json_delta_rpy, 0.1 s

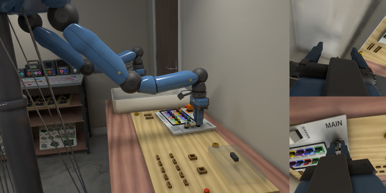R 574 -477 54, 0 0 -100, -44 -90 0, 21. L 616 20 133, 0 0 -100, -34 -94 0, 94. Base. Camera -293 -1116 497, 62 74 -28, 76 -65 -4

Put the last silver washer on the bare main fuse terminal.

{"right": {"grip": 0.42}}
